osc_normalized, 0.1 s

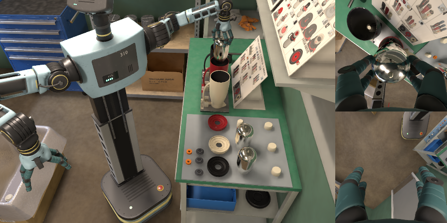R 380 -417 496, 0 0 -100, 0 100 0, 112, tips 19 -66 131, 19 66 131, -19 66 131, -19 -66 131. L 43 679 378, 0 1 -100, 100 -2 0, 69, tips 19 42 130, 19 -43 131, -19 -44 131, -19 41 131. Base. Camera 1029 -362 1284, -58 38 -72, 58 81 -4

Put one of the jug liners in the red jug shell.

[0.000, 0.000, 0.000, 0.000, 0.000, 0.000, -1.00, 0.000, 0.000, 0.000, 0.000, 0.000, 0.000, 0.000, 0.000, 0.000, 0.000, 0.000, 0.000, -0.001, -0.001, -0.125, 0.000, 0.000, 0.000, 0.04, 0.000, 0.000, 0.000, 0.000, 0.000, 0.000, 0.000, 0.000, 0.000, 0.000, 0.000, 0.000, 0.000, 0.000, 0.000]
